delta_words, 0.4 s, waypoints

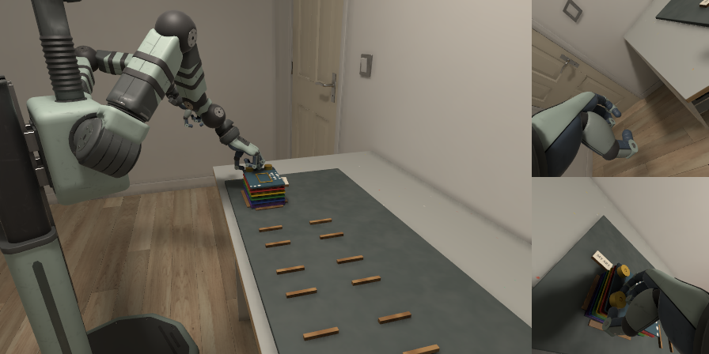R -59 390 972, 0 100 0, 100 0 -8, 16, tips 14 19 90, 14 59 91, 5 36 62, -8 34 55. L -282 334 1308, 1 100 0, -89 1 -46, 15, tips 14 -20 91, 14 -59 92, 5 -36 62, -8 -34 55. Base. Camera 469, -1 39 92, 100 2 0

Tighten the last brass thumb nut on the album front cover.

R right 2 ccw 48 open 1t500499500i500502500m500500500r500500500 L right 1 tipaway 0t500500500m500500500r500500499 B500500500
